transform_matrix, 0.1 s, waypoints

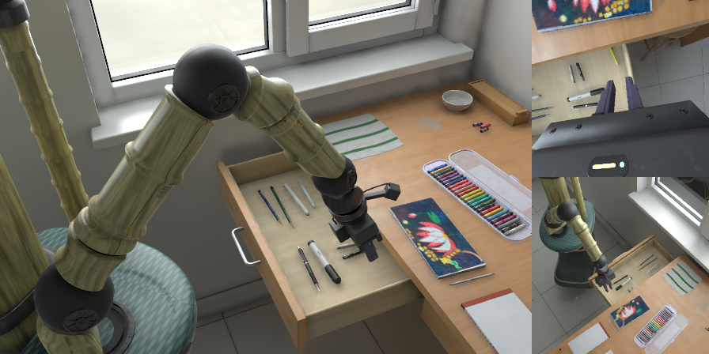R 422 392 167, 30 19 -94, 69 -72 7, 20. Camera 558 -334 961, -34 69 -64, 91 41 -4
matrix: 0.656 0.695 0.295 0.422 0.671 -0.716 0.194 0.392 0.346 0.071 -0.936 0.167; gripper: 0.020

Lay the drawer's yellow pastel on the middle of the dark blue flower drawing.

matrix: 0.441 0.829 0.342 0.440 0.790 -0.540 0.291 0.426 0.426 0.142 -0.893 0.070
